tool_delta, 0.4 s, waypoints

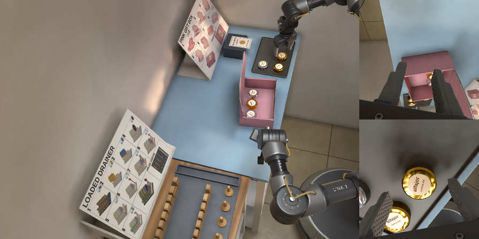R 361 1479 1381, -2 100 5, 90 0 44, 78. L 172 1364 779, 1 86 50, -86 -24 44, 36. Base. Camera 2382, -11 83 55, 99 13 0

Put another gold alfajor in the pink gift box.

R497500540500500499472 L500500500500500500500 B500500500
